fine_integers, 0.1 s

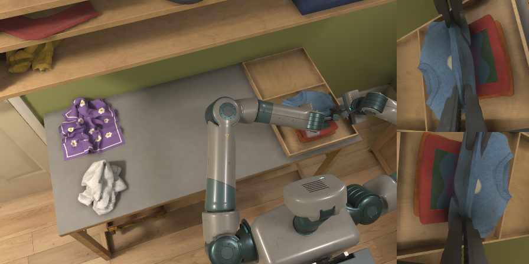R 498 -431 918, 48 3 -88, 88 0 48, 5. L 499 -295 917, 45 -34 -82, -88 0 -48, 7. Base. Camera -106 368 2191, 47 -14 -87, -30 -95 -1
49768,-43065,91846,19426,19633,5337,453,49934,-29495,91719,-19502,21455,-8871,698,0,0,0

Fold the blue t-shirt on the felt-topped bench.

53382,-42946,95198,19270,19494,5504,392,53444,-29447,95173,-19361,21331,-9049,0,3,-19,-1
